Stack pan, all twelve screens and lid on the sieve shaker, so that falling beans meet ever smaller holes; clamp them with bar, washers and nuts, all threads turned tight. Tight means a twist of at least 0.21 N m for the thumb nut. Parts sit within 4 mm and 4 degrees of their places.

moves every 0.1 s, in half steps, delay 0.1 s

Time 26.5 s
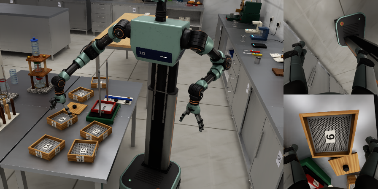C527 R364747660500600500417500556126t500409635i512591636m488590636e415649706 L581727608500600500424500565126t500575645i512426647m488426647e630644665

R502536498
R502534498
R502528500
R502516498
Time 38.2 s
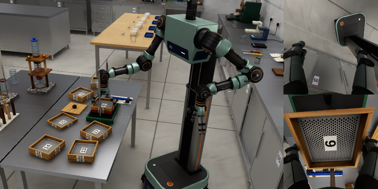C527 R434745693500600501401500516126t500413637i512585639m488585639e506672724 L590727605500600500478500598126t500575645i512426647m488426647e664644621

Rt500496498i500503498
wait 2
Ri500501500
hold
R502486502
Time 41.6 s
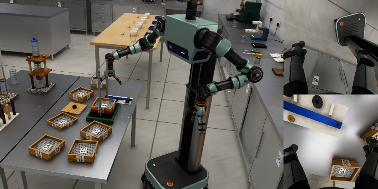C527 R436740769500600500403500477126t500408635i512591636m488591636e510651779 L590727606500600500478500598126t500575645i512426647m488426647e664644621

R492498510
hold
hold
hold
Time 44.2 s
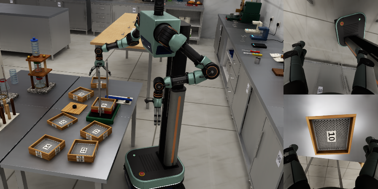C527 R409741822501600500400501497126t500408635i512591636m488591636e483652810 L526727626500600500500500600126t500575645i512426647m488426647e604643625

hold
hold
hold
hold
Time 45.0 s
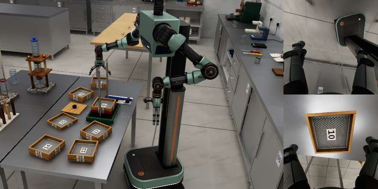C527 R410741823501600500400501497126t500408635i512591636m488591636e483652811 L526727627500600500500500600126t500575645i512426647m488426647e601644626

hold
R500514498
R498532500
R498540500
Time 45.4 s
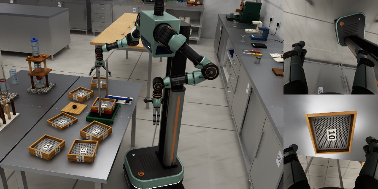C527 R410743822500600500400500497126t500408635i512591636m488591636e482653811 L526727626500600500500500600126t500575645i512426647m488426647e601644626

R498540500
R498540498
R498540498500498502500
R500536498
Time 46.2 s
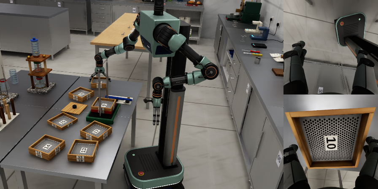C527 R409757822500600500400500496126t500408635i512591636m488591636e475659800 L526727626500600500500500600126t500575645i512426647m488426647e601644626

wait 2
Rt500505504i500494504m500496503
Rt500506504i500493504
Rt500506504i500493504m500496503
Rt500506504i500495504m500496503
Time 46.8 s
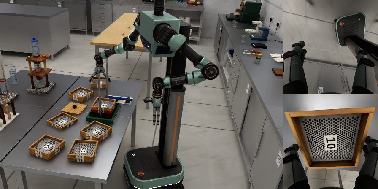C527 R409757822500600500400500496126t500411637i512587638m488588637e474659800 L526727626500600500500500600126t500575645i512426647m488426647e601644626

Ri500496503m500496503
Rt500499499i500501499m500496503
Rm500495503
Rt500512505i500490505m500493503
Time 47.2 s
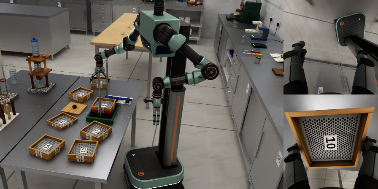C527 R409757822500600500400500496126t500414639i512585640m488585640e474659800 L526727626500600500500500600126t500575645i512426647m488426647e601644626

Rt500525510i500480508m500485505
Rt500535512i500473510m500478508
R502496498m500478508
R498476500
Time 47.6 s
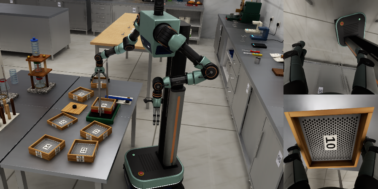C527 R409757822500600500400500496126t500417640i512582641m488582641e474659800 L526727626500600500500500600126t500575645i512426647m488426647e601644626

R495452497500502500500i500474509
R482424488
R471408475500504500500
R456404466500504500500
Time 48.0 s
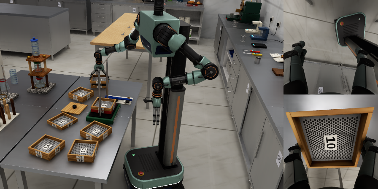C527 R408749821500600500400500497126t500418641i512582641m488582641e478657804 L526727626500600500500500600126t500575645i512426647m488426647e601644626

R445406461500506500500
R442410459500506500500
R442408459500506500500
R443410459500506500500
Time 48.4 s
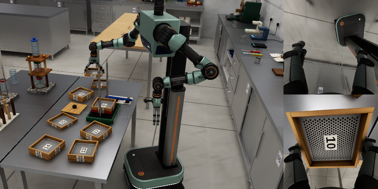C527 R397729814500600500400500501126t500418641i512582641m488582641e474653806 L526727626500600500500500600126t500575645i512426647m488426647e601644626

R445410459500506500500
R447414460500506500500
R451418463500506500500
R462436469
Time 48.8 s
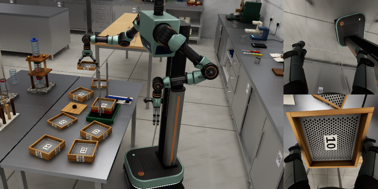C527 R385711805500600500400500505126t500418641i512582641m488582641e464651802 L526727626500600500500500600126t500575645i512426647m488426647e601644626

R472450478500502500500
R488474489
hold
hold
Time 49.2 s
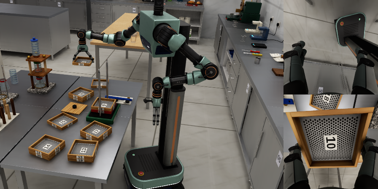C527 R378701800501600500400501507126t500418641i512582641m488582641e457649797 L526727626500600500500500600126t500575645i512426647m488426647e601644626

R502498498
hold
hold
hold
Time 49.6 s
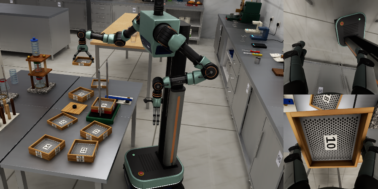C527 R378701800501600500400501507126t500418641i512582641m488582641e457649797 L526727626500600500500500600126t500575645i512426647m488426647e601644626

B500502500
B500509500
B500520500
B500531500
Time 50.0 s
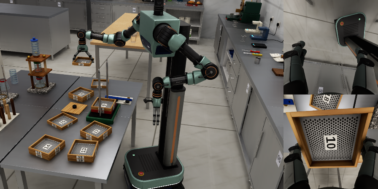C527 R379702800501600500400501507126t500418641i512582641m488582641e458649796 L526727626500600499500501600126t500575645i512426647m488426647e602644624

B501541500
B501549500
B501555500
B500561500
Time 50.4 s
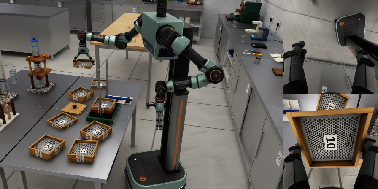C527 R383701784501600500400501507126t500418641i512582641m488582641e462649780 L530727609500600500500500600126t500575645i512426647m488426647e606643608

B501566500
B501568500
B501570500
B500569499
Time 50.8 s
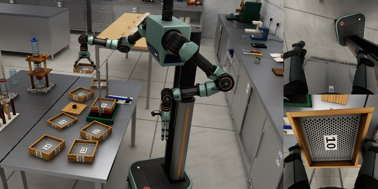C527 R390701758501600500400501507126t500418641i512582641m488582641e469649754 L538727584500600500500500600126t500575645i512426647m488426647e613643582

B501567500
B501563500
B501557500
B500552499
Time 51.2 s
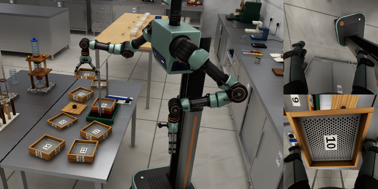C527 R398701729500600501400500507126t500418641i512582641m488582641e476649727 L545727555500600500500500600126t500575645i512426647m488426647e620644555

B500542500
B500533500
B500523500
B500514500
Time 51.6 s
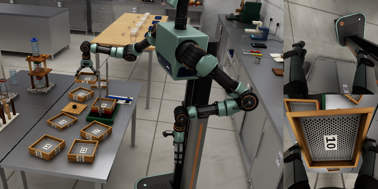C527 R403701711500600501400500507126t500418641i512582641m488582641e482649709 L550727537500600500500500600126t500575645i512426647m488426647e625644537

hold
hold
hold
hold
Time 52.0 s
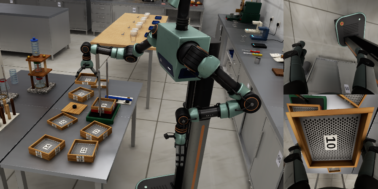C527 R404701708500600500400500507126t500418641i512582641m488582641e483649705 L551727534500600500500500600126t500575645i512426647m488426647e626644533

hold
hold
R512510482500504502500
R521528468500508502500
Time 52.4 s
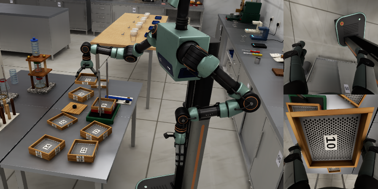C527 R404701709501600500400501507126t500418641i512582641m488582641e482649706 L551727534500600500500500600126t500575645i512426647m488426647e626644534

R534544456500510500500
R543550452500510500500
R555554457500508500500
R561556464
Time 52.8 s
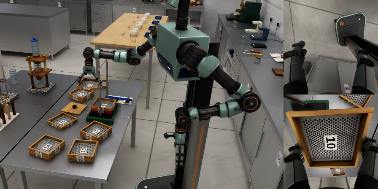C527 R409710701500600500401500514126t500418641i512582641m488582641e489655705 L551727534500600500500500600126t500575645i512426647m488426647e626644534

R567556476
R567556482
R567554486
R566556488
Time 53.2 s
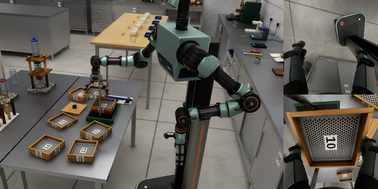C527 R423722695500600501401500516126t500418641i512582641m488582641e501660707 L551727534500600500500500600126t500575645i512426647m488426647e626644534

R553544491
R541534493
R522516495
hold
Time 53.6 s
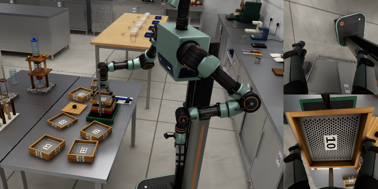C527 R434733693500600500401500516126t500418641i512582641m488582641e511663708 L551727534500600500500500600126t500575645i512426647m488426647e626644534

hold
hold
hold
hold
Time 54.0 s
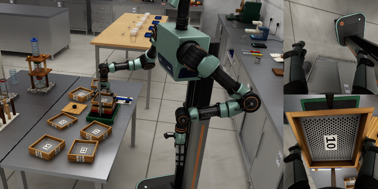C527 R435734693500600500401500516126t500418641i512582641m488582641e512663708 L551727534500600500500500600126t500575645i512426647m488426647e626644534

hold
R502498500
hold
hold
Rt500531509i500473509
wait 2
R500504500
R500512502
R500514502
R500512502
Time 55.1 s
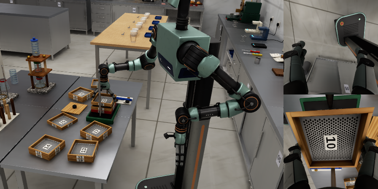C527 R435735693500600500401500516126t500418641i512582641m488582641e512663708 L551727534500600500500500600126t500575645i512426647m488426647e626644534

R500510500
R500508498
R500508498
R500506498
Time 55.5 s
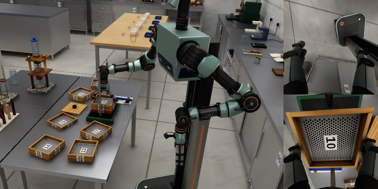C527 R435738693500600500401500516126t500418641i512582641m488582641e511664706 L551727534500600500500500600126t500575645i512426647m488426647e626644534

R502502500
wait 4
R502502500t500515506i500486506m500489505
Rt500499500i500500501m500500501
Rt500499499i500501499m500501499
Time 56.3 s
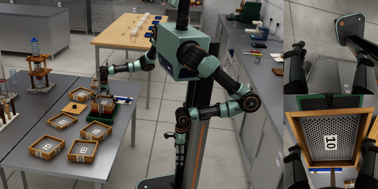C527 R435739693501600500401500516126t500418641i512582641m488582641e511665706 L551727534500600500500500600126t500575645i512426647m488426647e626644534

Rt500498498i500502498m500502498
R500500500t500498498i500503497m500503497
Rt500493495i500506495m500507495
Rt500493495i500506495m500507495
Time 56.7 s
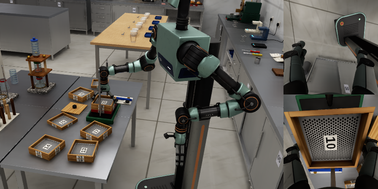C527 R435739693500600500401500516126t500414638i512586639m488585639e511665706 L551727534500600500500500600126t500575645i512426647m488426647e626644534

Rt500495497i500503498m500503498
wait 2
Rt500501501
hold
R502484498
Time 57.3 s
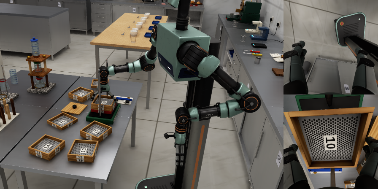C527 R435739693500600500401500516126t500408635i512590636m488590636e511665706 L551727534500600500500500600126t500575645i512426647m488426647e626644534

R502462498
R511452498
R523458497
R547472492
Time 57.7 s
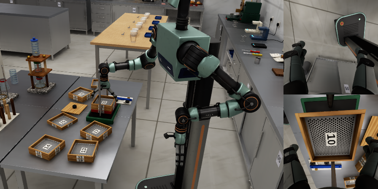C527 R436732693500600500401500516126t500409635i512590636m488590636e512662709 L551727534500600500500500600126t500575645i512426647m488426647e626644534

R570486489
R588496482
R591500477
R586500464
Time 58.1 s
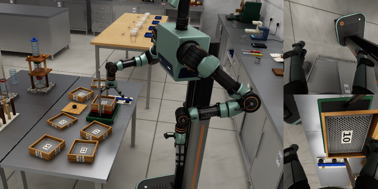C527 R451730690500600501401500516126t500409635i512590636m488590636e522657718 L551727534500600500500500600126t500575645i512426647m488426647e626644534

R573498448
R559498425498502500500
R541500409500506500500
R523500395500510500500
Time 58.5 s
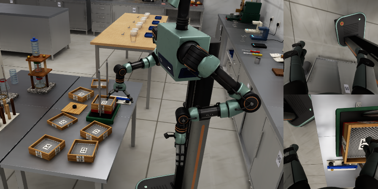C527 R465730678499600500401499517126t500409635i512590636m488590636e533658718 L551727534500600500500500600126t500575645i512426647m488426647e626644534

R502500388500512500500
R477500389500514498500
R456502394500516498500
R437508404500518500500
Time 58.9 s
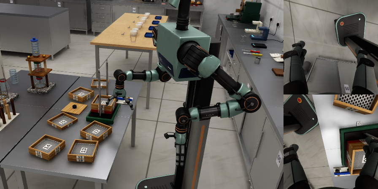C527 R464730655500600500403500526126t500409635i512590636m488590636e539675686 L551727534500600500500500600126t500575645i512426647m488426647e626644534

R426518418500518500500
R417532429500518500500
R415544438500518500500
R416550445500518502500
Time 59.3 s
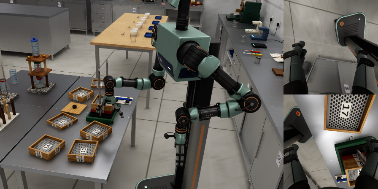C527 R448735638500600500408500538126t500409635i512590636m488590636e527679661 L551727534500600500500500600126t500575645i512426647m488426647e626644534

R419550448500518502500
R432544456500514502500
R450532468500510502500
R469520481500508502500
